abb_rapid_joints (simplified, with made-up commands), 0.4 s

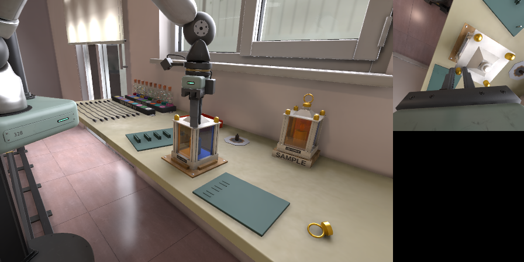R joints -6 38 11 95 -9 48 -159, 577 127 889, 1 0 -100, 0 100 0, 19. Torso joints 498. Base. Camera 715 -400 1052, -23 91 -33, 96 26 5
MoveAbsJ [-5.6,37.7,10.9,95.4,-9.4,47.6,-159.3], v10, fine, tool0;
g_MoveTo 18.7;
Set_torso [497.9];
Set_base [0.0,0.0,0.0];

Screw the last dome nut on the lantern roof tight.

MoveAbsJ [-5.6,37.7,10.8,95.4,-9.4,47.6,-159.2], v10, fine, tool0;
g_MoveTo 0.0;
Set_base [-0.1,0.1,0.0];
